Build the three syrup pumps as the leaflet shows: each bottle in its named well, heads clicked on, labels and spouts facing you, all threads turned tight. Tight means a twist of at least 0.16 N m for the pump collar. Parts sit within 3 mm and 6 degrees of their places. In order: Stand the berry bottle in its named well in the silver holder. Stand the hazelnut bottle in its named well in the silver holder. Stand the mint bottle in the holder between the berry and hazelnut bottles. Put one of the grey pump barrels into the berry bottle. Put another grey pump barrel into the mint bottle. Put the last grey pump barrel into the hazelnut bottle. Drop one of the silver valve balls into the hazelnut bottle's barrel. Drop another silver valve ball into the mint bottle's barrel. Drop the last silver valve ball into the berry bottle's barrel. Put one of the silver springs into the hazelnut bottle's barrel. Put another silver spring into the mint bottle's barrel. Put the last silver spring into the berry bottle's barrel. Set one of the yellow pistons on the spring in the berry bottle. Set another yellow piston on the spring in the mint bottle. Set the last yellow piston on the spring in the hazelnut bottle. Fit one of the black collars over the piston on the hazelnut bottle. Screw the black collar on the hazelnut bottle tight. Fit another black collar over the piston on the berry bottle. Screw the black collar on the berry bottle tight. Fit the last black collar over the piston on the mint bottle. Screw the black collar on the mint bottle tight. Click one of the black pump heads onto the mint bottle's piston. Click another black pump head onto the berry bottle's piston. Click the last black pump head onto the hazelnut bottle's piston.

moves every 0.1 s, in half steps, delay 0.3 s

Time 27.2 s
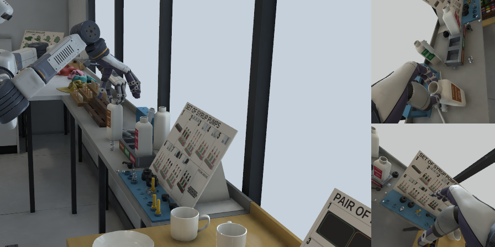C514 R448576649500600500593500538096t515488623i521606624m504606625r487607622l472604602e381570585 L422615806501600500415501552023t515471623i524432625m506433624r490460563l479461557e326570848

Lt503481494i498511497m499508497l500500498
Lt503483495i498510497m499507497r500499497l500500498
L500492500t502486496i499509498m500505498l500499498
L500478500t502486496r500499498e499482498
L505458494r500499498l500499499e507476496
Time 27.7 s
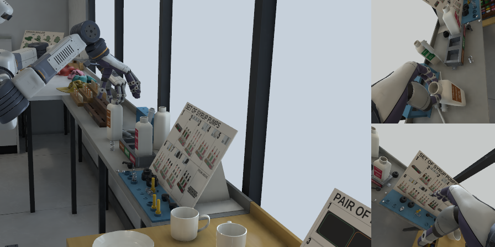C514 R448576649500600500593500538096t515488623i521606624m504606625r487607622l472604602e381570585 L422615806501600500415501552023t515472624i524433625m506434624r490460559l479460554e326570849

L508440485500502500500t502484495i498510497m499507498l500499499
L516428470t502481494i498512496m499508497r499499499
L526420456500506500500t503478493i498514496m500510497r499499499
L536428439501508502500t503473490i498516495m500511495
L543444428500510500500t503471489m500512495r500499500e567462465
